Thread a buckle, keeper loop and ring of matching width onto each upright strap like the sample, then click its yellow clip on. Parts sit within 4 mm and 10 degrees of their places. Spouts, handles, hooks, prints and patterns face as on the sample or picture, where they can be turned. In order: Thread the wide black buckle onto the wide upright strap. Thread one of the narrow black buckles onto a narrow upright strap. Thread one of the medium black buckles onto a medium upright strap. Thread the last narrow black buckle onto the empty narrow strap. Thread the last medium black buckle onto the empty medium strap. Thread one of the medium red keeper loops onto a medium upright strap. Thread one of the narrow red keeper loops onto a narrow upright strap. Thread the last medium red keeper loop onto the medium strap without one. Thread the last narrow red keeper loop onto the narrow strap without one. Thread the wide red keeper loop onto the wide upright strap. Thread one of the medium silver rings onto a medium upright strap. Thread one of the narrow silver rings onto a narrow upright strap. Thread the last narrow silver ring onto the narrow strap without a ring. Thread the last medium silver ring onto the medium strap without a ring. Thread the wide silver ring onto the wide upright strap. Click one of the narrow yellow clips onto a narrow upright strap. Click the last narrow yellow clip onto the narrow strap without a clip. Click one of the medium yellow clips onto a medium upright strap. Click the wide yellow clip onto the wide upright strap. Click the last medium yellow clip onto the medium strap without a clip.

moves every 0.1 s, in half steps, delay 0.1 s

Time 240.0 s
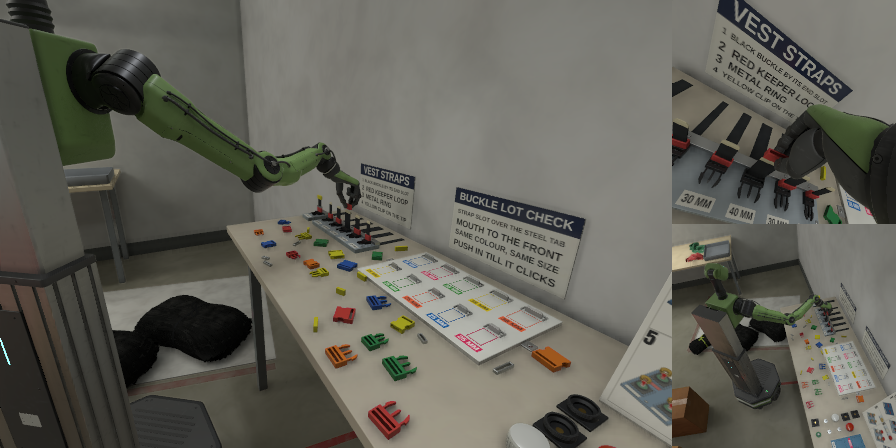C518 R513574548509600502593491535005t515536624i524554626m506557625r490543555e451533472

hold
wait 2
R499504503
R500510504
R501514502499500503500
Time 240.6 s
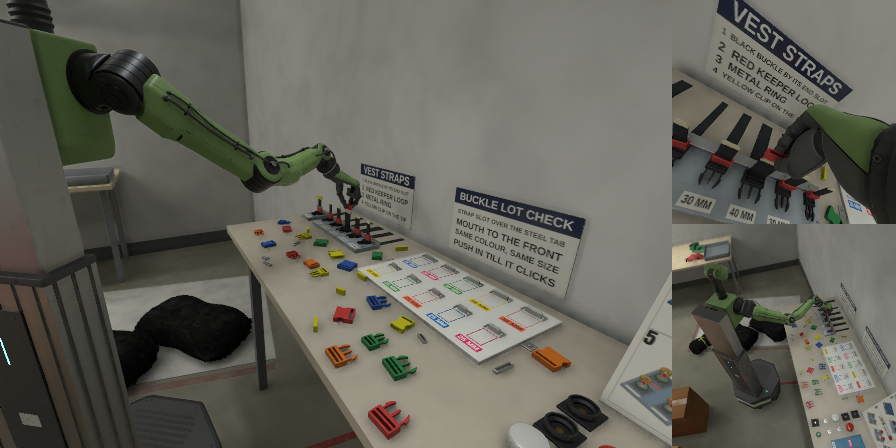C518 R513575548509600502593491535005t515536624i524554626m506557625r490543555e451533472

R500514500
R500518500
R500526500501500502500
R500536500501500502500
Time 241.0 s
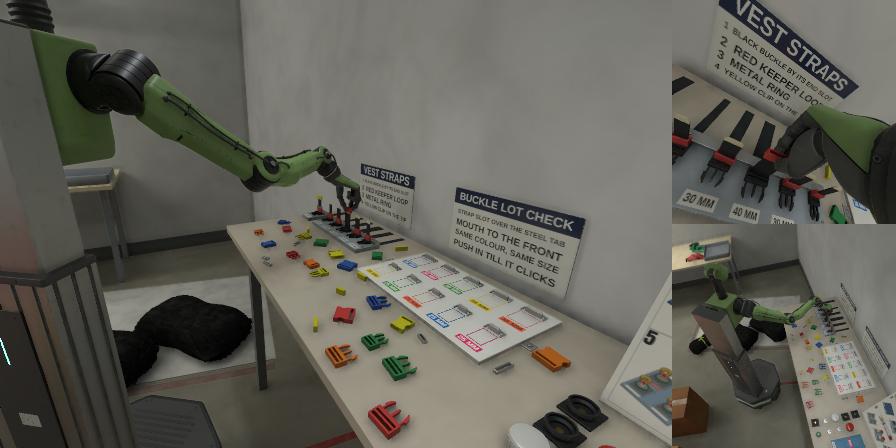C518 R513578548508600502593492535005t515536624i524554626m506557625r490543555e450533473

R500542500502500504500
R500546500502500504500
R500544500502498504500
R500534500
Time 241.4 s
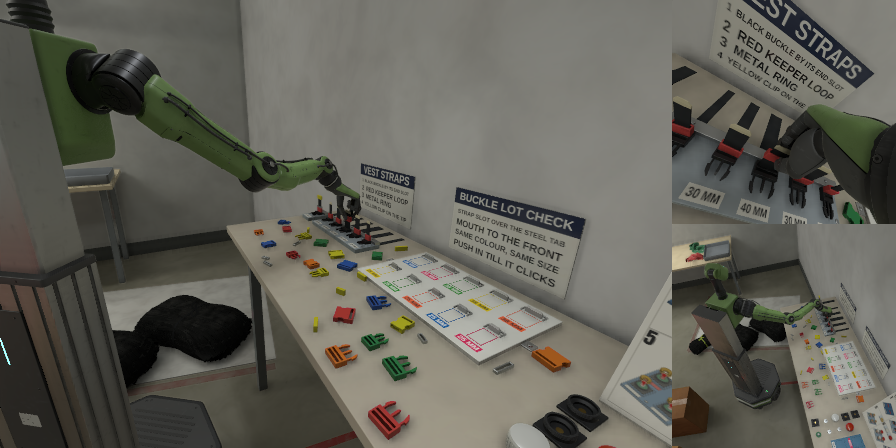C518 R513587548505600503593494535005t515536624i524554626m506557625r490543555e449533475

R500524500501500502500
hold
hold
hold
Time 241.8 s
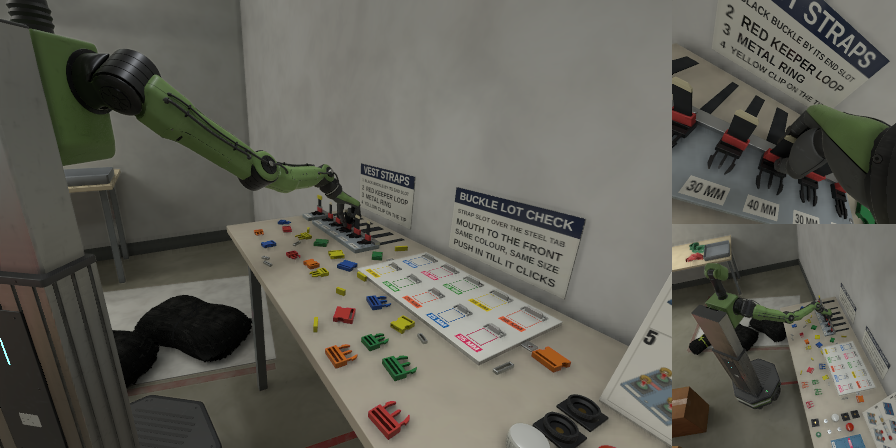C518 R513593549503600504593496536005t515536624i524554626m506557625r490543555e448533477

R499500498
Rt502511496i499493497m500496498
R500498500t501504499i500497499m500499499
Rt500499500i500501500m500501500
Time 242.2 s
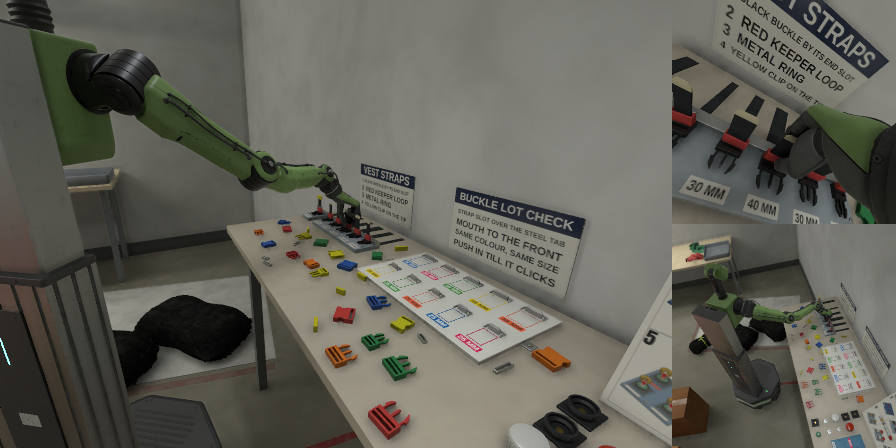C518 R513593548503600504593495535005t515535624i524554626m506557625r490543555e448533477

Rt500498500i500502500m500502500
R500496500t500497500i499503500m500503500
R500488500t500496500i500504500m500504500
R498476501499500498500t500494500i499510500m500506500r500498505
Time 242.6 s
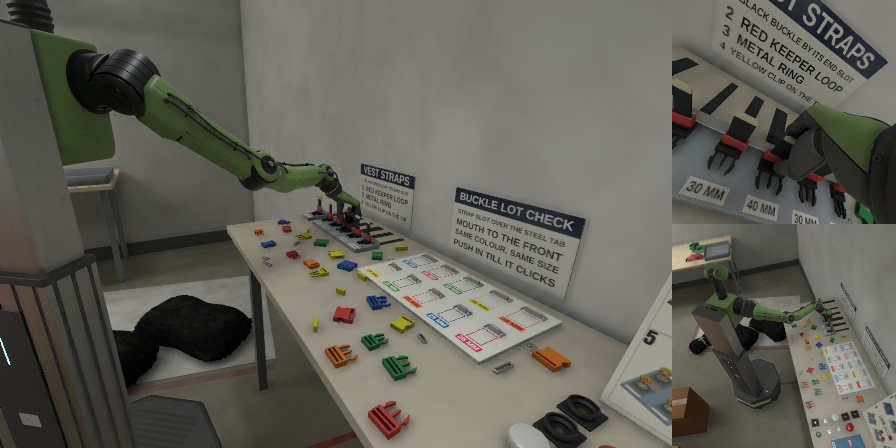C518 R513592548504600504593495535010t515533624i524557626m506560625r490543555e448533477

R498460501498502496500t500497500i500508499m500504500r500497506
R500450500496502497500r500497507
R500454500r500499506
R500466500499500498500
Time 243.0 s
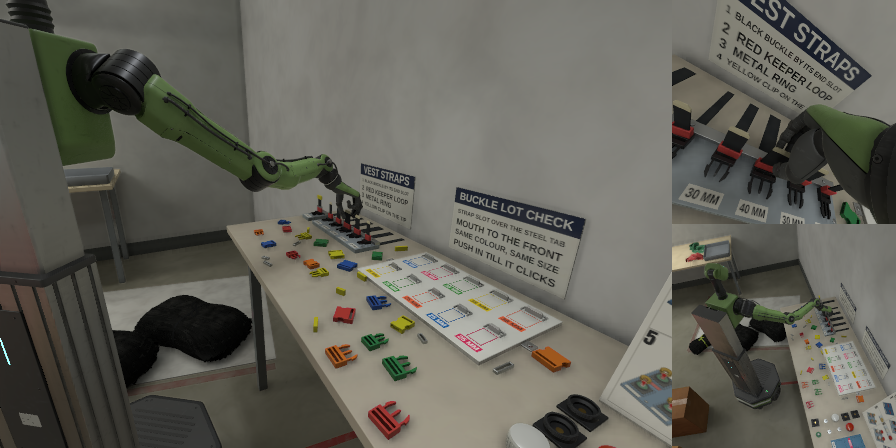C518 R513583549506600502594494535021t514529624i523565625m506564625r490540562e449533475

R500484500499500498500r500501503
Ri500499500
hold
R498500501
hold
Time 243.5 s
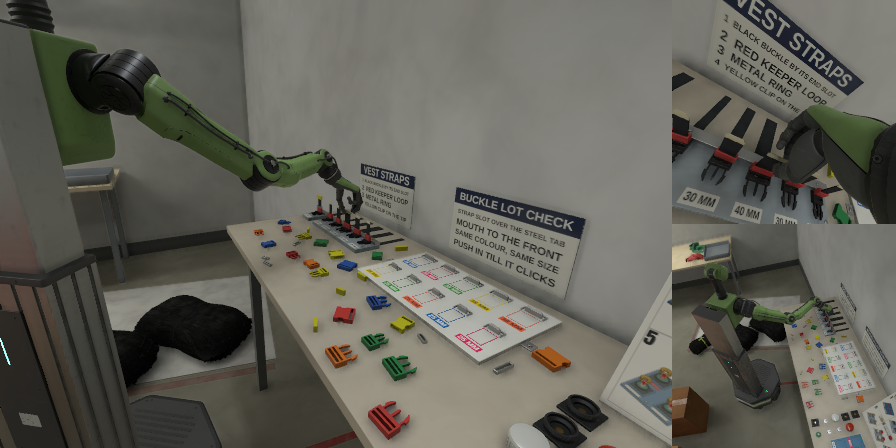C518 R513580549506600502594493535020t515529624i524564625m506564625r490540566e450533474

Rt500496501i500506502m500497498
Rt500484502i498520503m499485486
Rt500469501i496532501m499478467
Rt501465498i493533497m500482460
Rt501473496i495523495m501493468
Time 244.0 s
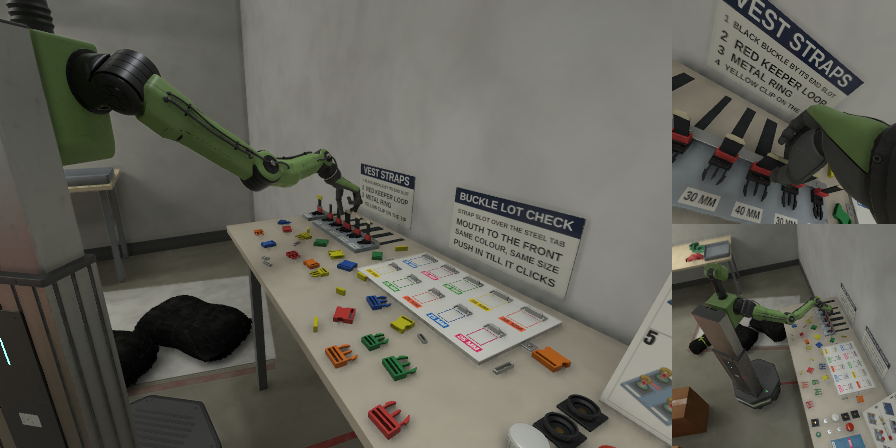C518 R513580549506600502594493535037t514515627i522583628m505549610r490540566e450533474

Ri495511497
Rm501500494
Rm500501496
Rm500501496
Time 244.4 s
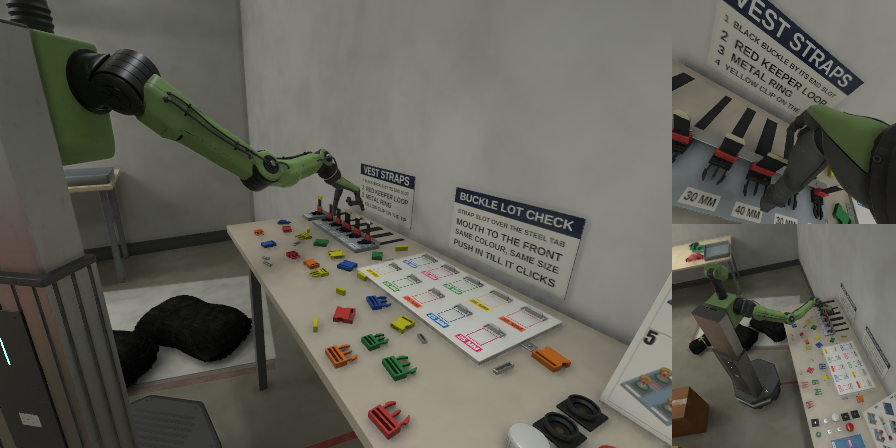C518 R513580549506600502594493535071t515488623i516606624m506542578r490540566e450533474

hold
hold
R500482500t500504501i500496501
R500460500499500498500t500515502i500485502
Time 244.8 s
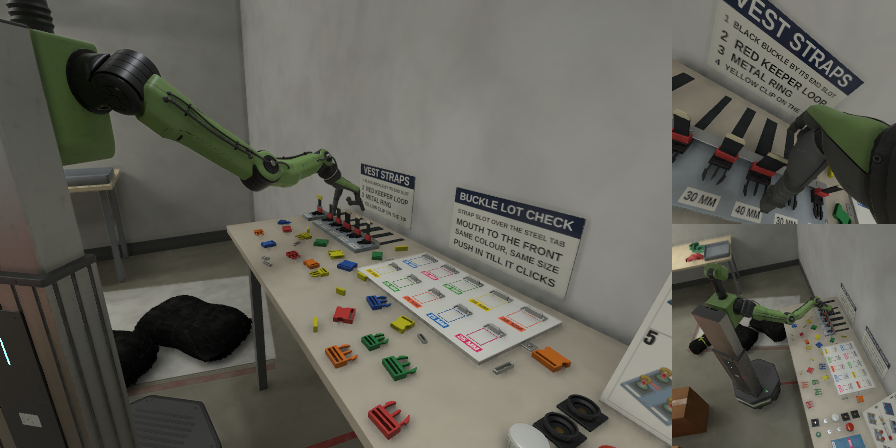C518 R513580549506600502594493535072t515488623i515606624m506543574r490540566e450533474

R500432500498502496500t500517499i500483498
R500416496495502496500t500515496i500486495
R502440477496500488500t499511489i500488485
R504482451498498483500t500511485i501489485
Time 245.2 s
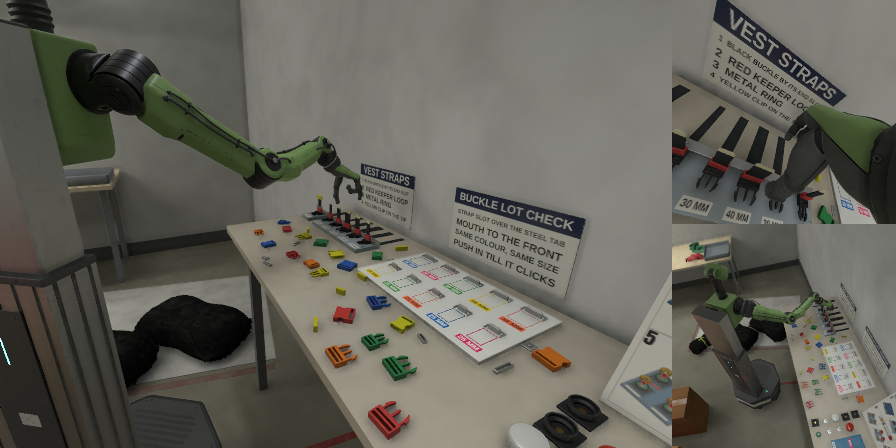C518 R513567548509600500594492534046t515505623i515587623m506543574r490540566e452530474

R508524419502496477500t501510487i501490489
R507548400504494473500t502513492i502490496
R496540399503490476500t501510497i501491499
R483520405505488479500t501505499i501494500
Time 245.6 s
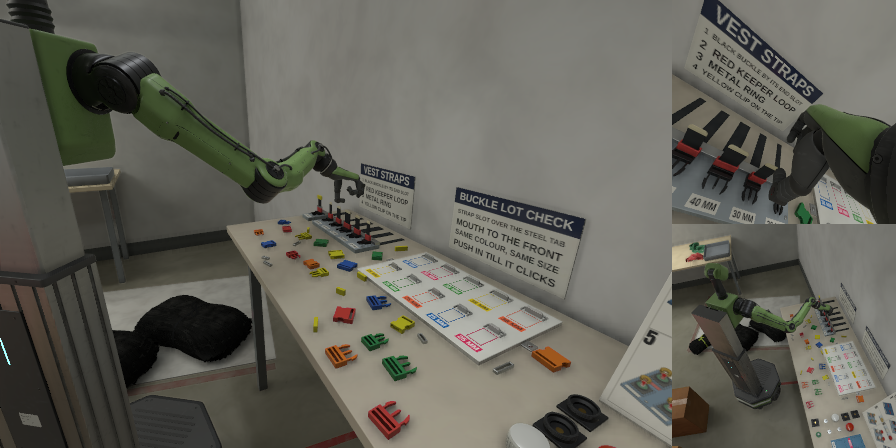C518 R516569532526597501590475536026t516518608i516574608m506543574r490540566e457536452

R463510418503482485500t500505500
R438504431502478490500t499498499i500498499m500500499
R420502440501474497500t499498500i500497500m500501500
R400510450498474505500t500502500
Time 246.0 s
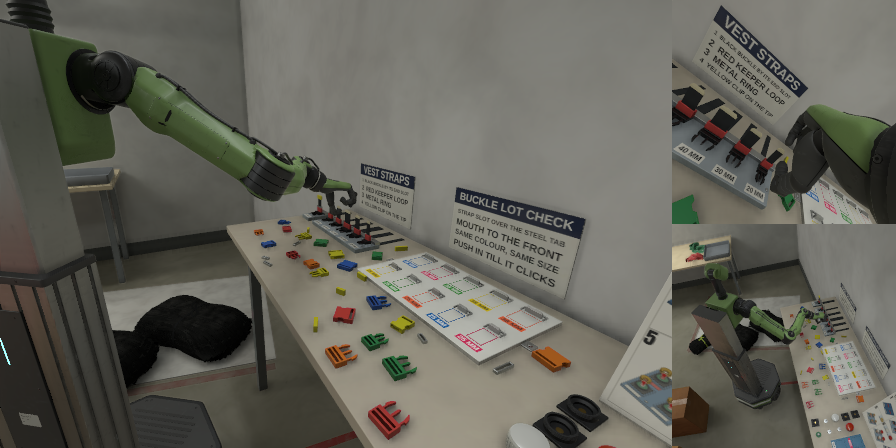C518 R508571514537592509580463547016t517525607i517568608m506543574r490540566e467524424

R388520456493474513500t501503500m500500501
R383524456491476518500t501504500
R383528452490480521500t500501499i500498499
R387528445488482524500t500504499i501495498m500500497r500500498e523424540
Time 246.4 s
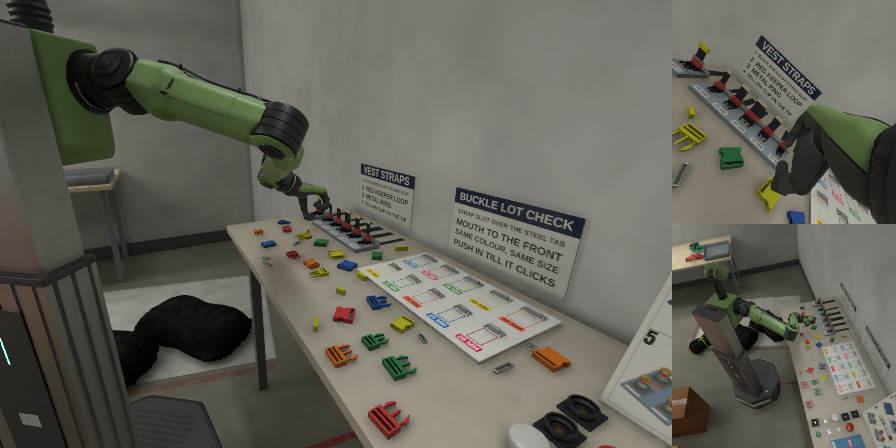C518 R485573504528595512572471563014t517526607i517566608m506544574r490540566e475501419

R393526444488486524500t500500499i500499499m500500499r500499500e518428549
R404522448487488522500t501501500i500502500m500500501r500500501e514450549
R422518452488492520500m500500502r500500501e509462545
R442512462489494514500e506472538
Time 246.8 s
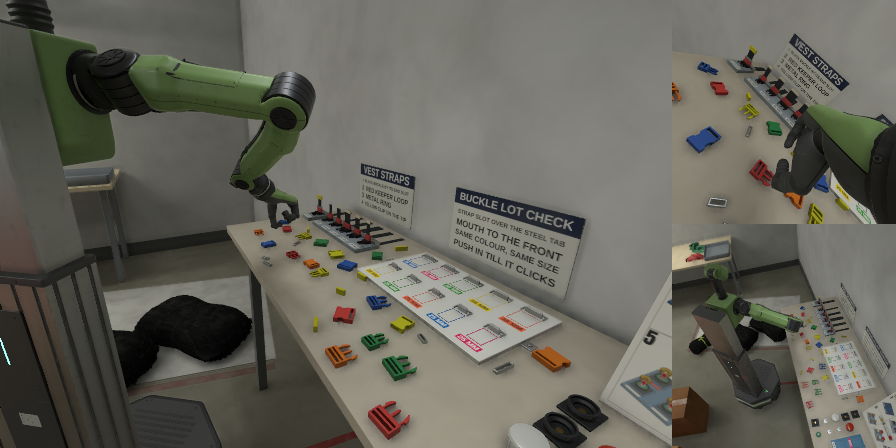C518 R460579492510599506567489573011t517528606i518564607m506543573r490540566e478489426

R462508474492496511500
R482504487
hold
hold
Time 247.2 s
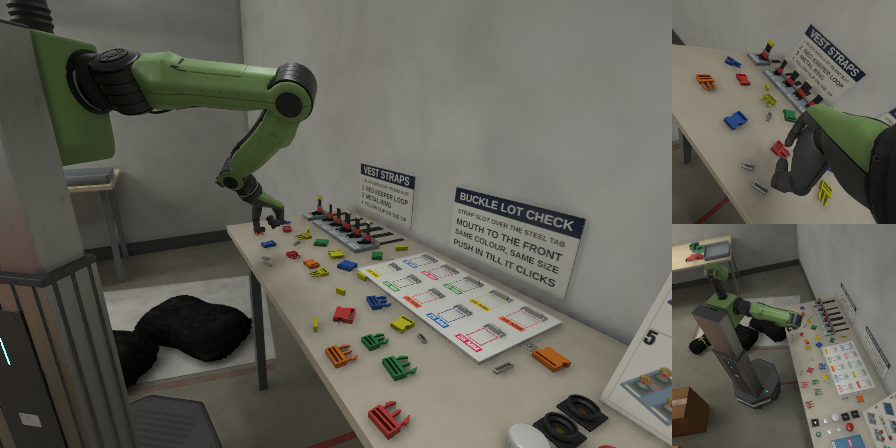C518 R451580486502600500565498576011t518528606i518566607m506543574r490540566e479486431

hold
B496500495
B489500486
B485500479
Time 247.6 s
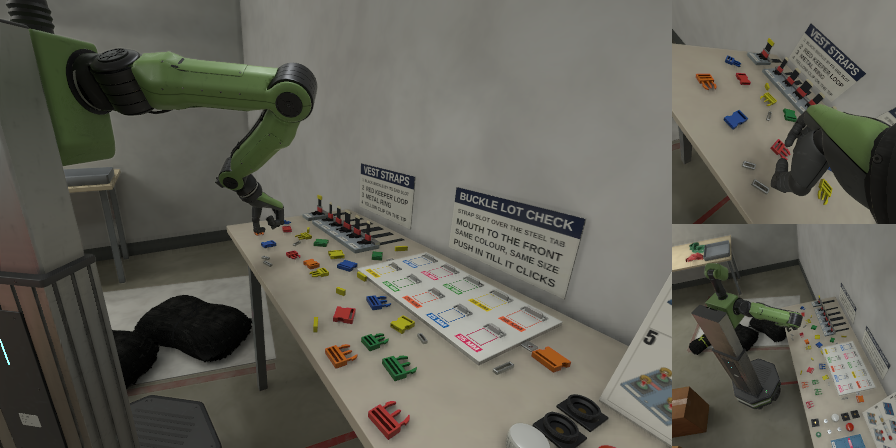C518 R451581485502600500566499575011t518528606i518566607m506543574r490540566e479485431

B488500484
hold
hold
hold
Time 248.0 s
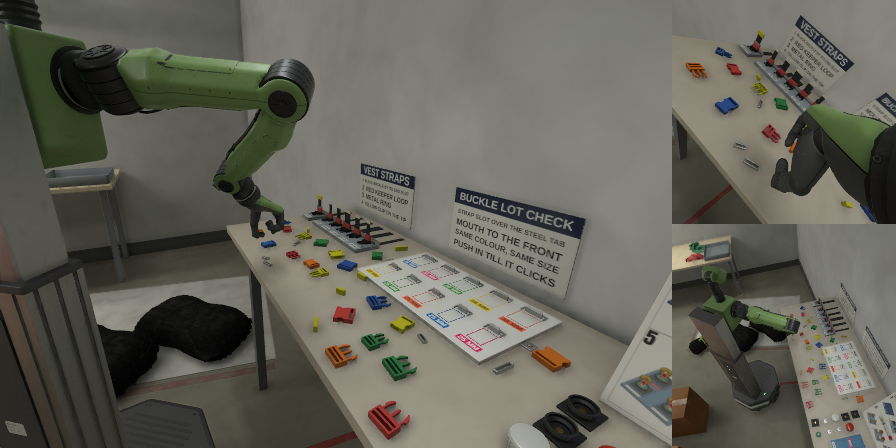C518 R453580475502600501569498572011t518528606i518566607m506543574r490540566e478486420

hold
hold
hold
hold
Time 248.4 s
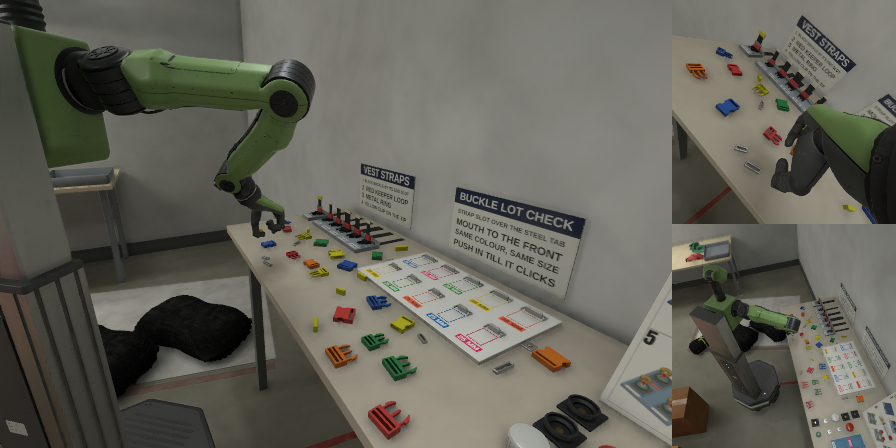C518 R453580476502600500569498573011t518528606i518566607m506543574r490540566e478485421

hold
hold
hold
R499504498501498502500
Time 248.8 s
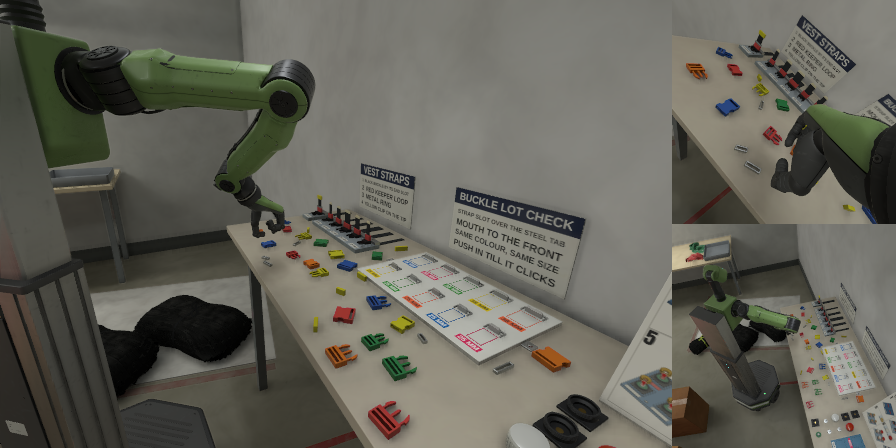C518 R453580477502600500569498573011t518528606i518566607m506543574r490540566e478485421

R500508500
R502514499503496501500
R501520502504496500500
R498528501506498499500
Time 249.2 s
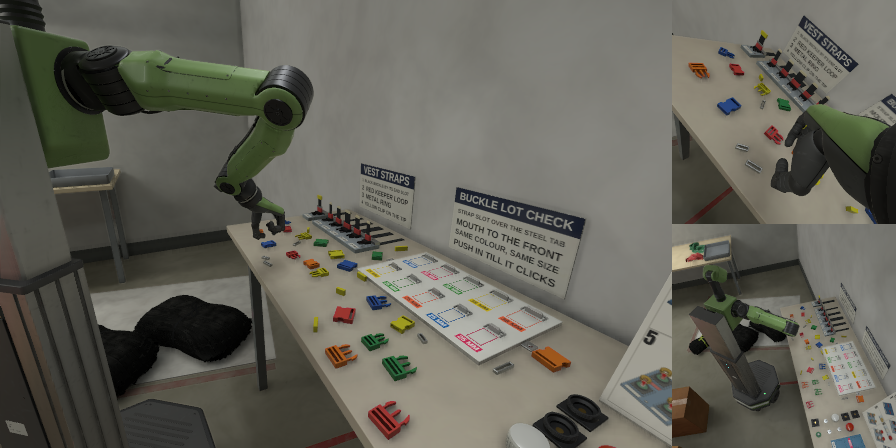C518 R453582476501600501567498574011t518528606i518566607m506543574r490540566e477491412

R497534504504502498500
R498546505501504497500
R497554508496504497500
R496550506496504500500
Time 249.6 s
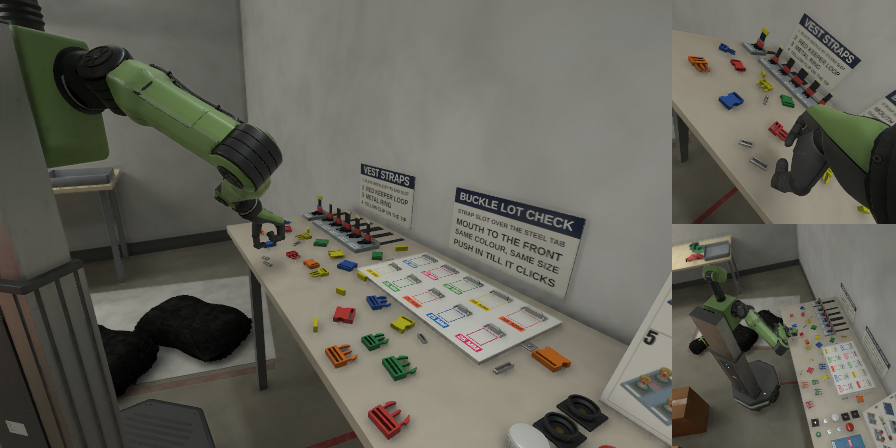C518 R453590476502600503568496573011t518528606i518566607m506543574r490540566e462517392

R499540503
R500522500498500501500
R500506500
hold
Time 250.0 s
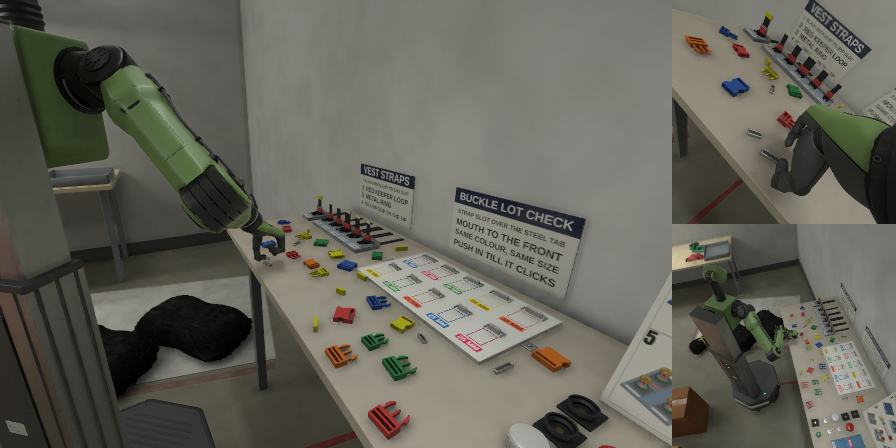C518 R453599477502600501569498572011t518528606i518566607m506543574r490540566e450531388

hold
hold
hold
R502508499
R504516498501498502500
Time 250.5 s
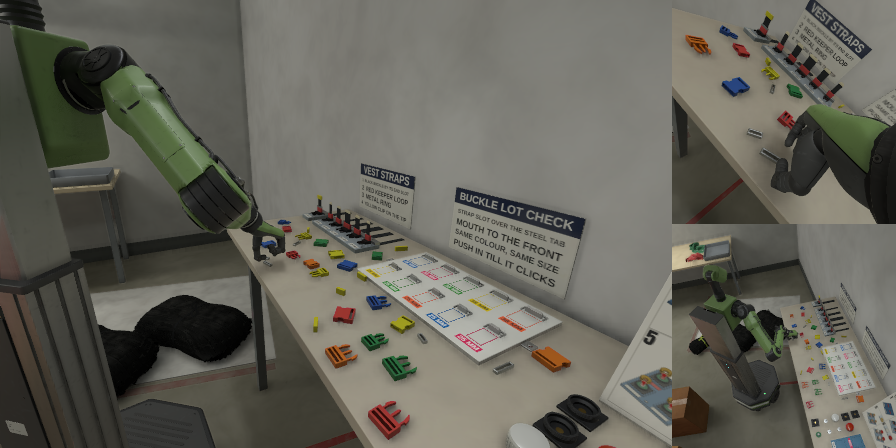C518 R453599477502600500569498572011t518528606i518566607m506543574r490540566e451531388

R502520499
R500522500
R498520501499500503500
R500516500
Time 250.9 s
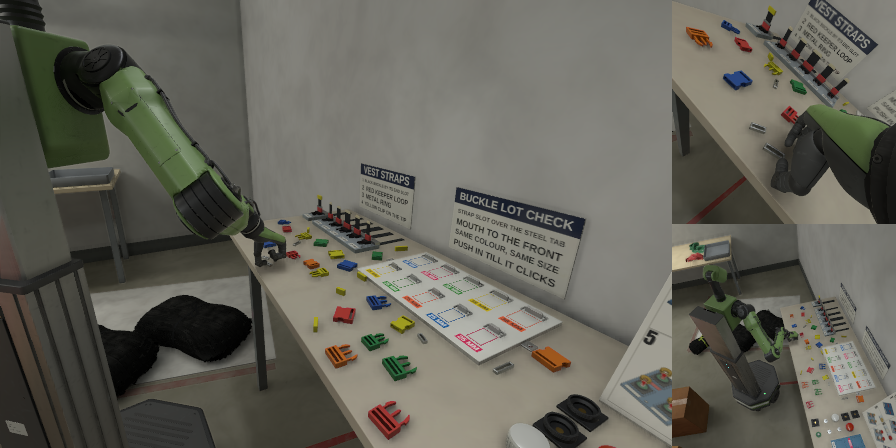C518 R453604477501600501568499573011t518528606i518566607m506543574r490540566e448533388

R500508500
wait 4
R501498502
hold
hold
hold
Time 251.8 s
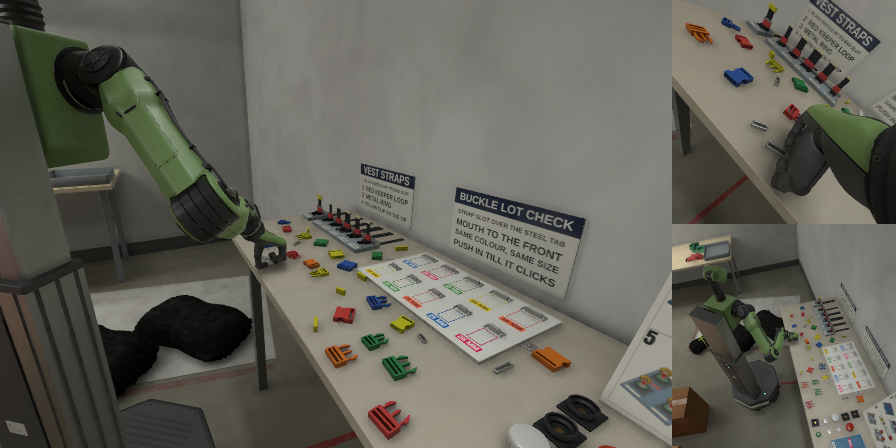C518 R453605477500600501569500573011t518528606i518566607m506543574r490540566e446535388

Rt499505500i500495500
hold
Rt500504500
Ri500495500
Rt500501500
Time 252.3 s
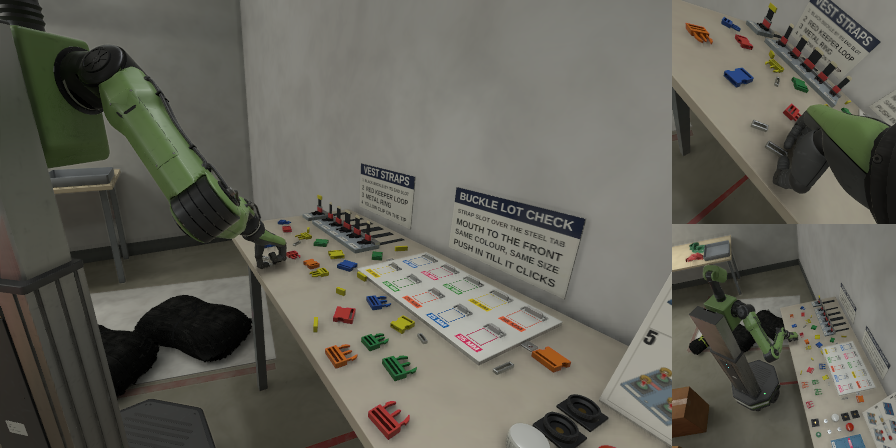C518 R453605477500600501569500573005t517533606i518562608m506543574r490540566e446535388

Rt500501500i501495500
Rt500503500i501495500
Rt500503500i500495500
Rt500499500i500499500
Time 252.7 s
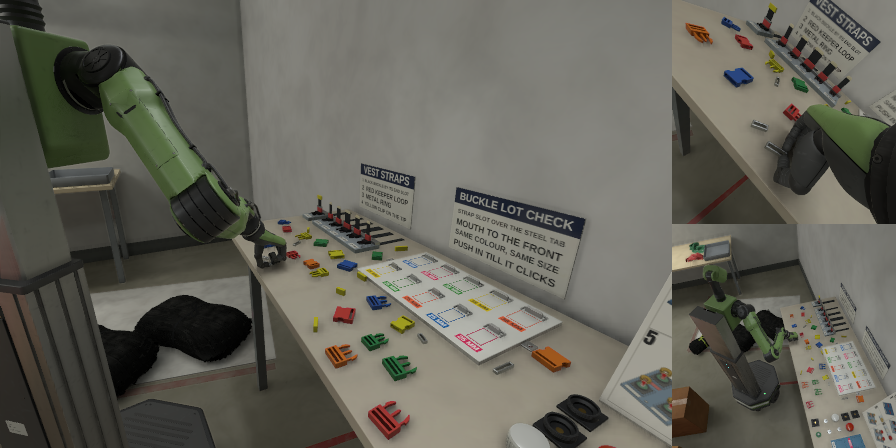C518 R453605477500600501569500573001t517534606i519556608m506543574r490540566e446535388

Rt500502498i500498498m500500499r500500499
Rt501505497i501495496m500500497r500500497
Rt501507497i501494496
R500500500m500500497r500500497
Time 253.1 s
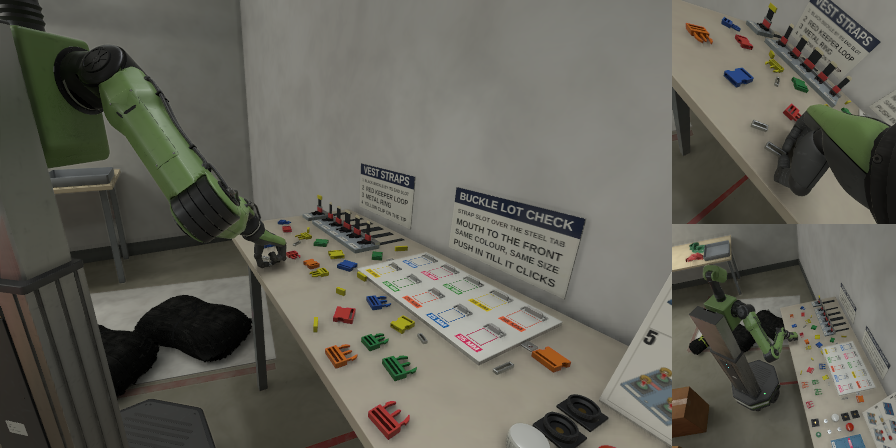C518 R453605477500600501569500573000t517534606i519556608m506543573r490540564e446535388

Rt501507497i501493496m500500497r500500497
Rm500500497
Rm500500497r500500497
hold
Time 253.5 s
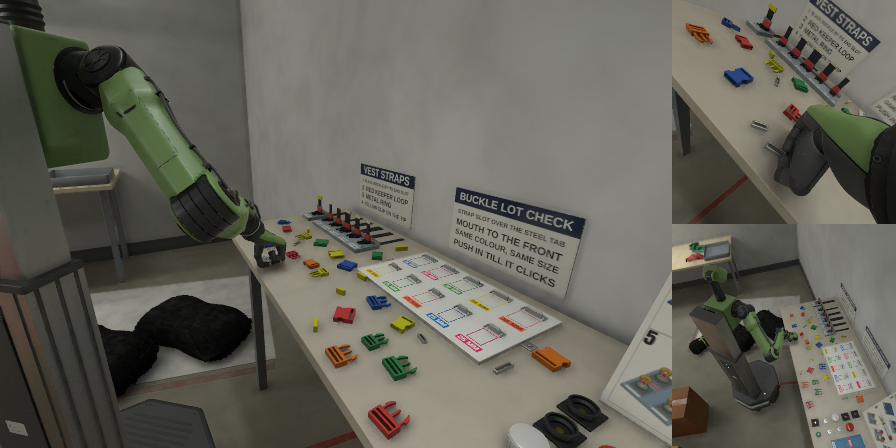C518 R453605477500600501569500573000t517535606i519556608m507544569r490540561e446535388

R500490500500500500500m500500497r500501497
R500474500501500497500
R507454510503500496500
R520434526507502492500m500500497r500501498
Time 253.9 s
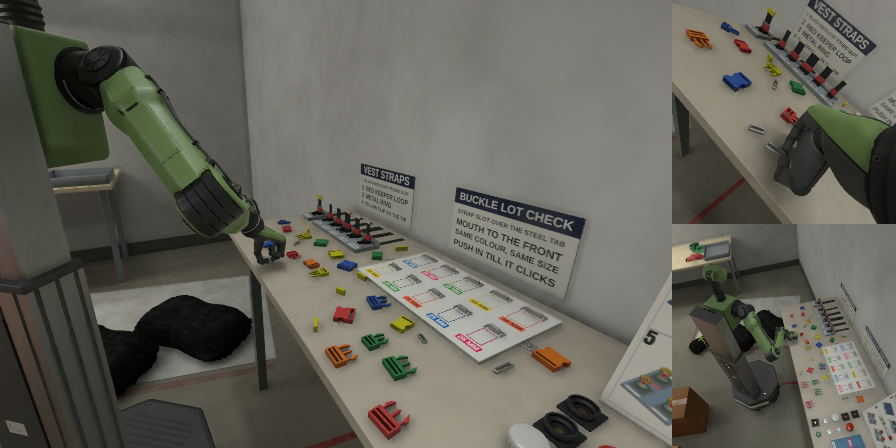C518 R454601477501600501569498573000t518535606i519556608m507544566r490541558e449532388

R543432541509506487500
R575446554510510484500
R596454552511512481500m500501499r500501499
R609452537508514480500
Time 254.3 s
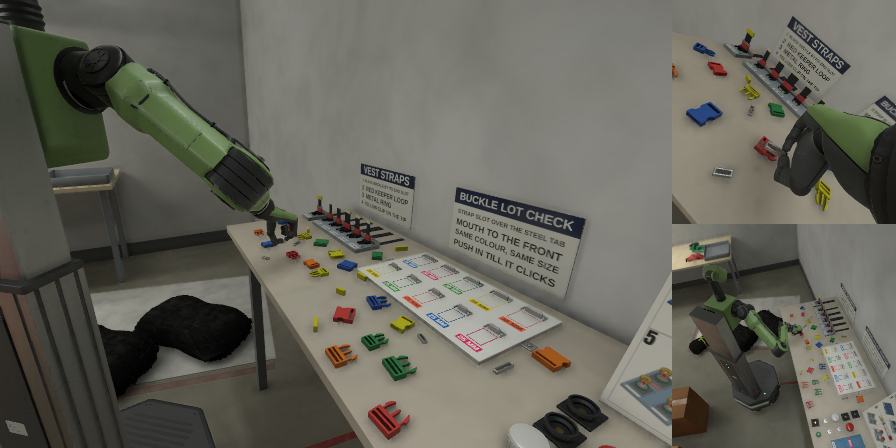C518 R466588487512599508572486568000t518535606i519556608m507544563r490542556e460523395

R609456534505518479500
R602468542503522480500
R581488558500522487500
R548510577496518497500
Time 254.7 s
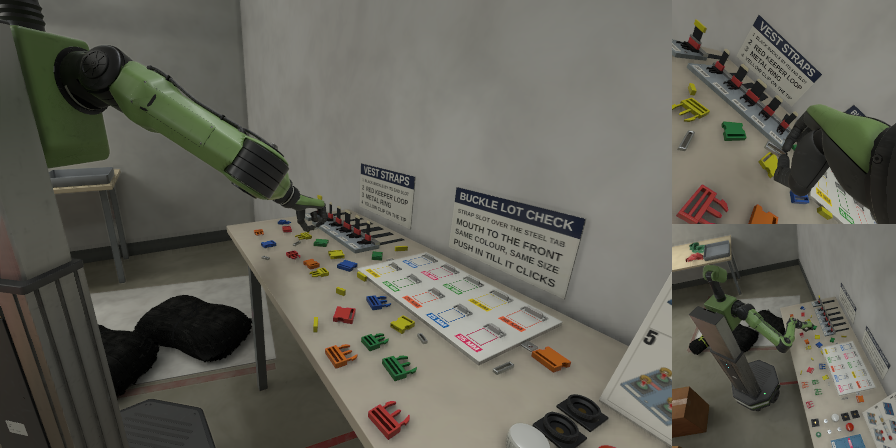C518 R489580496527596509578473557001t518535606i519556608m507545563r490543555e466520404

R522520592495512507500
R502518609494504514500
R483510621495498516500
R470496625496494518500
